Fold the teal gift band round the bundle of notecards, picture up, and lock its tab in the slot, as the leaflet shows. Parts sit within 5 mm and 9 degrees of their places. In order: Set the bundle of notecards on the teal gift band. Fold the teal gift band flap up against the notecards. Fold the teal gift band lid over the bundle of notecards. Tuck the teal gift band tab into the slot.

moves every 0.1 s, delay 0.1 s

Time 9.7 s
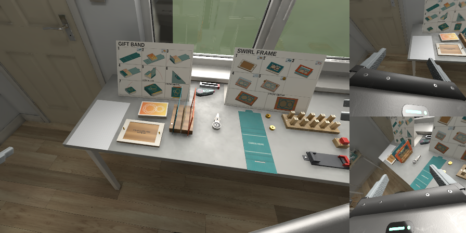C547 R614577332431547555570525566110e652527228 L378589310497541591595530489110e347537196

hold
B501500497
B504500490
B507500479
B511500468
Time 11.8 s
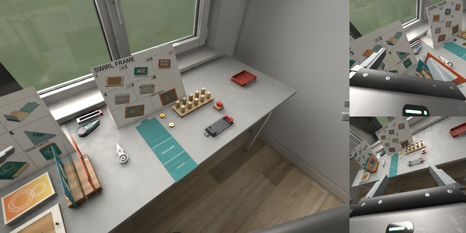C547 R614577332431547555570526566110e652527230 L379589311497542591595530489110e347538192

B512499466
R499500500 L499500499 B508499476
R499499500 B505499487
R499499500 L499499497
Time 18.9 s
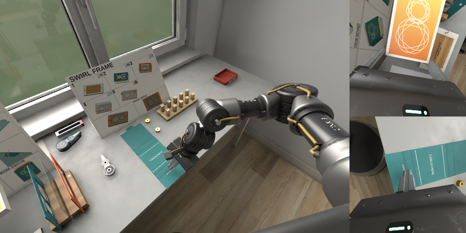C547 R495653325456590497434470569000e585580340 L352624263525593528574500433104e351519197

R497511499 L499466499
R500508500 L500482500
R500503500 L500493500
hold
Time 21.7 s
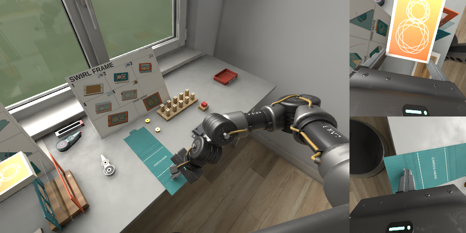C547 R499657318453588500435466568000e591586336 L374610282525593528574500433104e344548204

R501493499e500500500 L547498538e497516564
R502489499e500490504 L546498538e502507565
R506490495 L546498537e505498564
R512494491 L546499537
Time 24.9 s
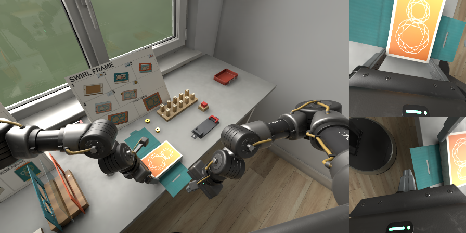C547 R513659306455589499435468569000e603588331 L474656323527593526569500428104e395578303

R494498506501500501500 L499504500
R496490504
R498485503
R497482504
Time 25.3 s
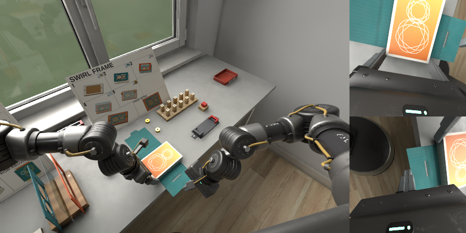C547 R511659308453588500435466568000e602589331 L474657323528592526569500428104e394579302

R495480506499500499500
R492479508498500498500
R490480510496500497500
R488483512493500496500
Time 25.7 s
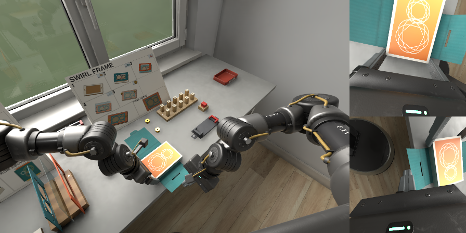C547 R510652310454589498434468568000e598582335 L474656323527592526569500428104e394579302

R485486515490500495500
R483488518488499493500
R482491519487499493500
R482492520487500493500
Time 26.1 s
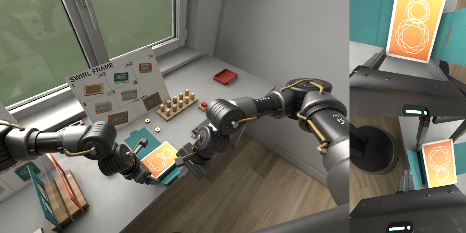C547 R505646315461591487432481571000e590574341 L474656323528592526569500428104e394579302

R481496521488500495500
R480501521490500496500
R482508519494500498500
R485513516
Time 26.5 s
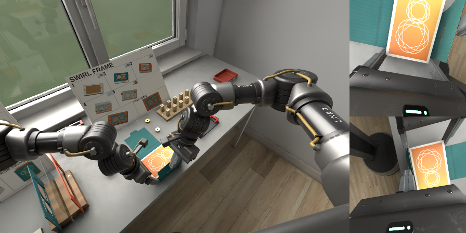C547 R497644323468590472431498572000e579570344 L474656323528592526569500428104e394579302

R490516512
R494515508500500500500
R501511500 L499503499500500500500
R507506493
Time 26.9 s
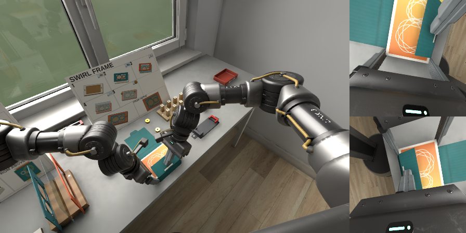C547 R492650328469590469431500572000e573573345 L474656323527593526569500428104e395579303

R512504488
R513503487
R512503488e511501498
R511504488e511501498
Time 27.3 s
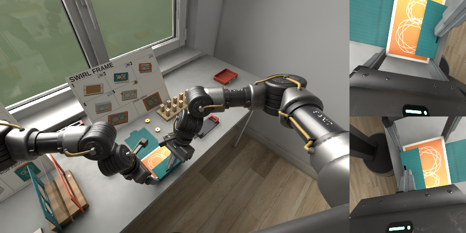C547 R496651324468590470431500572000e577574344 L474656323528592527569500428104e394579302

R510505489e509502498
R509504491
R506495494 L499501499
R503484497 L499500499
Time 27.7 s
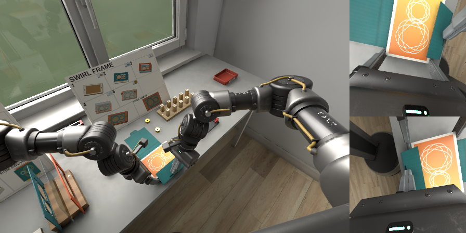C547 R500652320468590470431500572000e581575343 L474656323528592527569500428104e394579302

R501474498
R501470498 L500500500500500501510
R501472498
R501479499
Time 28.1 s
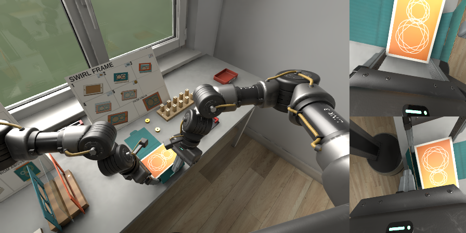C547 R501644319468590470431500573000e582569344 L474656323527593526569500428104e395579302

R500488500
hold
hold
hold
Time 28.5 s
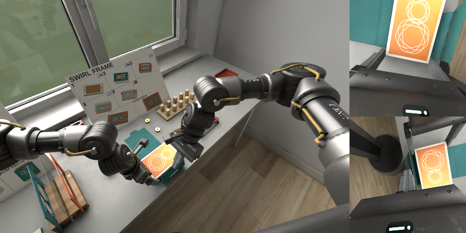C547 R501638319468590470431500572000e583566344 L474656323527593526569500428110e395579303

hold
hold
R495500509500500500528 L498487499
R489500519 L496475502
R482501530 L490475519
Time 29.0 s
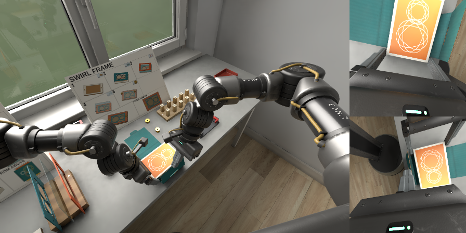C547 R500638321468590470431500572003e582566344 L473653323527593526569501428110e395578303

R480503534 L484485538499500500460
R484513532 L479492551499500500460
R491522525 L478494555499500501460
R499525516 L478496555499500501460
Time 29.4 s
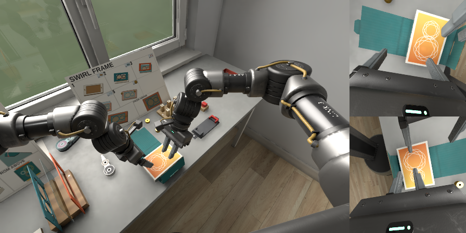C547 R493641333469590469431501572028e575565346 L467647338526593525569500428097e392571303

R502521510501500500496 L478497554500500501460
R502513504 L474503552500500501460
R500506501 L471509549500500500460
R500504500 L469515545500500500460
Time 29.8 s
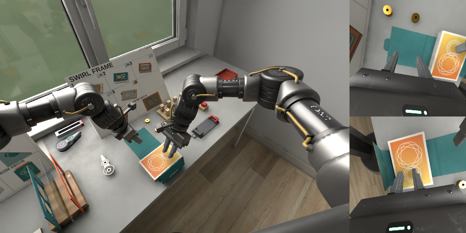C547 R493648337469590470431500572024e572569345 L457647359525594524569500428040e393568305

R499507499 L471517540500500501468
R500509499 L476515532
R499508499 L483510523
R500506499 L490506512
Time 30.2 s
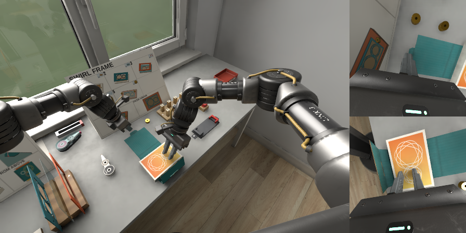C547 R493651337469590470431500572024e572571345 L446653374525594523569500427000e398568307

R499503499 L496503505
R500503499
L500501501
hold
hold
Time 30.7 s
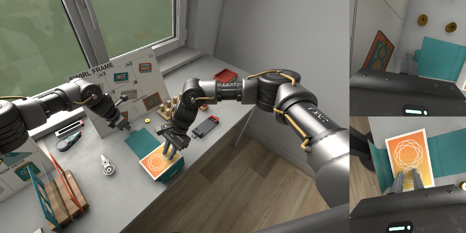C547 R493652337469590470431500572024e571571345 L444654376525594524569500428000e401569308

hold
L504504503
L508509505
L509511504
L505509501
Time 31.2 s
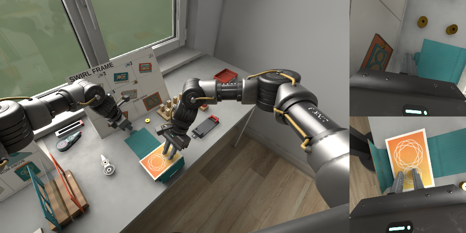C547 R493652337469590470431500572024e572571345 L446657378525594524569500428000e403570309

L502505499
L502504498
L504504496
L505504495
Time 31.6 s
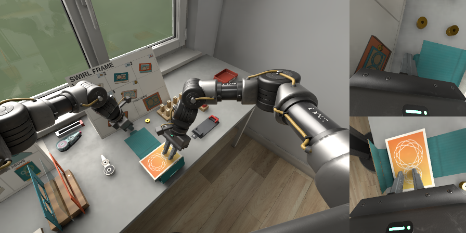C547 R493652337469590470431500572024e572571345 L447657378524594525569501428000e404571309

L505504495
L504504496
hold
hold
L502502498
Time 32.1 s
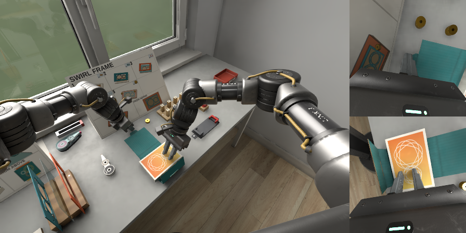C547 R493652337469590470431500572024e572571345 L448657377524594525569501428000e404571309

L502500498
L502497498
L502495499
L502494498
L503495497
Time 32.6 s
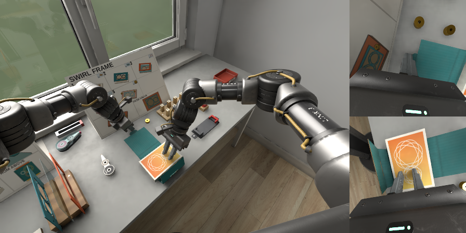C547 R493652337469590470431500572024e572571345 L448656376524594524569501428000e404571309

L505496495
L506498495
L504499498
L497499504
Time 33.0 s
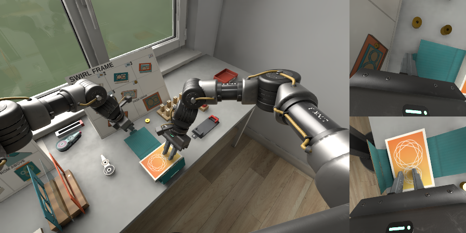C547 R493652337469590470431500572024e572571345 L449655375524594524569501428000e403570309

L495496507
L494493507499500499520
L497492502497500494500
L500495497495500489500
